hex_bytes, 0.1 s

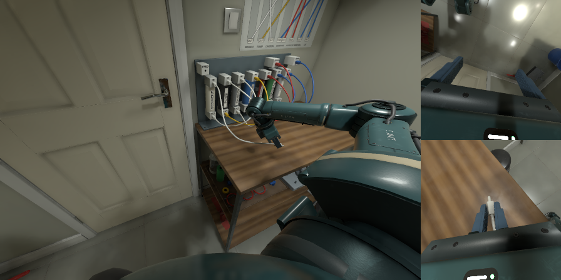R 292 387 471, 60 80 -1, -2 1 -100, 15. L -466 248 -72, 0 100 0, -83 0 -55, 110. Base. Head -34 38. Camera 457, 0 61 79, 100 0 0

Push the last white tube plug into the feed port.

7F47BD74888E81273DFFF800800800800800800000800800800800800
